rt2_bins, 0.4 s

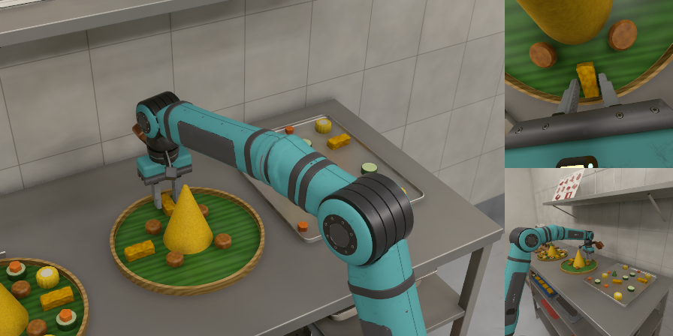R 800 272 34, 0 0 -100, -13 99 0, 34. Base. Camera -423 566 1023, 75 -31 -58, -37 -93 2

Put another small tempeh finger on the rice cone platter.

0 130 121 151 129 127 116 177 128 128 128
